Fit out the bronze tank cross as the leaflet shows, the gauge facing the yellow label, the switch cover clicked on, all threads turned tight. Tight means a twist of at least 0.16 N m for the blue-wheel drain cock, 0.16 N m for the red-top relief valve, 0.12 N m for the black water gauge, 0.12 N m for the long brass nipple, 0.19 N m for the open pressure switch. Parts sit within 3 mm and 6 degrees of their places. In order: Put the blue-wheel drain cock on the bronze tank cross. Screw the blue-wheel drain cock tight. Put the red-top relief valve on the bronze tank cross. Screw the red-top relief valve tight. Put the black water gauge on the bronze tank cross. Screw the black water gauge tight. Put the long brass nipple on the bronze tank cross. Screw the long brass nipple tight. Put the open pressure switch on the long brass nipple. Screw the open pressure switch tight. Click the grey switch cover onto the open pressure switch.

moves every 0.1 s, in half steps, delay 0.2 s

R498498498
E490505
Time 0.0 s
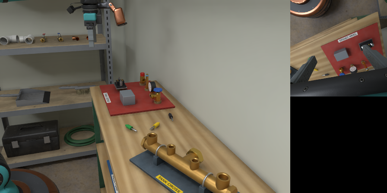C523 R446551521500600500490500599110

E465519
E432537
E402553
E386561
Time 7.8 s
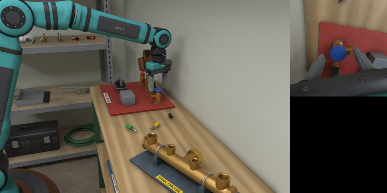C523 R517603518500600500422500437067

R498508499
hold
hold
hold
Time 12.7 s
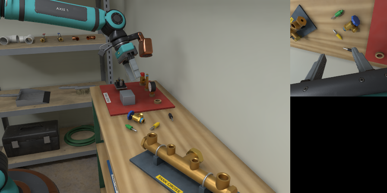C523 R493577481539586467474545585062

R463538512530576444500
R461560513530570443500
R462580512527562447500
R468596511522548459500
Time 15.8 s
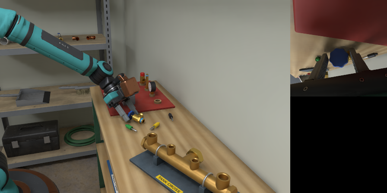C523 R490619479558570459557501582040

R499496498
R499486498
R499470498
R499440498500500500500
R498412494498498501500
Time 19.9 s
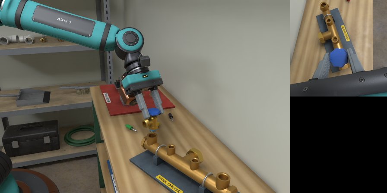C523 R509582412533580449416499445040

hold
R497500501
R496506502500502500500
R496510502
R496512502500504500500
R496512502
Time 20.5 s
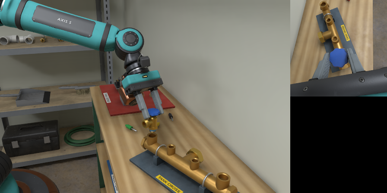C523 R509583412533580449416499445040

R496512500
R497512501
R497512501
R497510501
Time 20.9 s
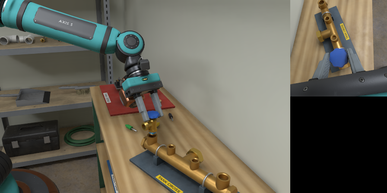C523 R509585412532580449415499447040

R497506501
R498504499
hold
hold
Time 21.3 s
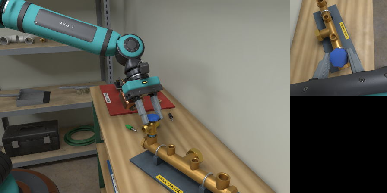C523 R509588412532580448415499447040

R497496501
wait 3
R497498501500500500530
hold
hold
R500498500
hold
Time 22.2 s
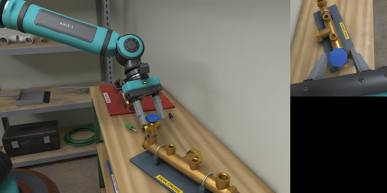C523 R509588412532580448415499447070

R497494501502498504500
R496490502507492511500
R495480504517484522500
R495470508525472535500
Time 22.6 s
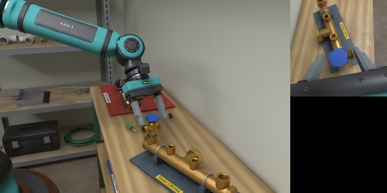C523 R509588412532580449415499447070

R492458512537460545500
R490450513546452552500
R493448512550448550500
R494452509550450543500
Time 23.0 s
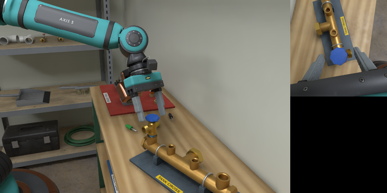C523 R508583413521591465426492433070

R500468503540460531500
R500484497531470522500
R499498496519482514500
hold
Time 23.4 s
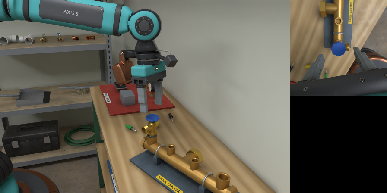C523 R508577414506599491446496416070

R497502499505496504500
R498498501
hold
hold
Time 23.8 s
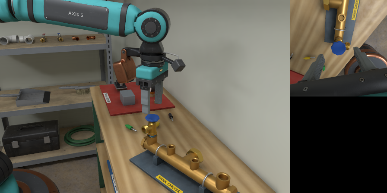C523 R508577414500600500453500412070

hold
R498510501500500500496
R498524501
R498540501
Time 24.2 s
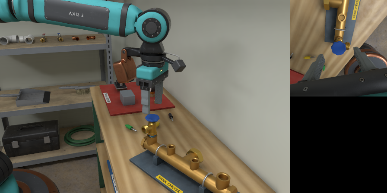C523 R508577414500600500453500412070

R498546501499498498500
R496544502
R496538502
R496526502
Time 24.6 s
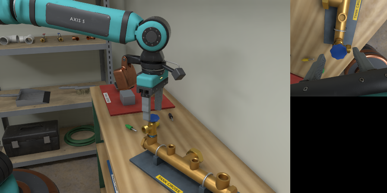C523 R508583414500600500453500412066

R498518501
hold
hold
hold
